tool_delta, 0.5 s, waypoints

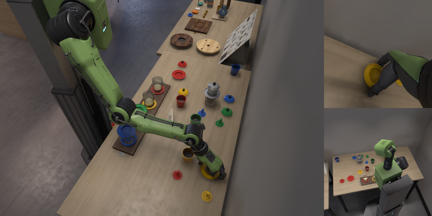R 209 882 384, 1 100 -1, 80 -2 -60, 86, tips 15 -3 126, 24 97 126, 7 99 126, -10 40 65. Base. Camera 900, 0 77 64, 100 0 0

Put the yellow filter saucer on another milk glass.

R500501502500500500494t499501499i500497499m500495500r500500501
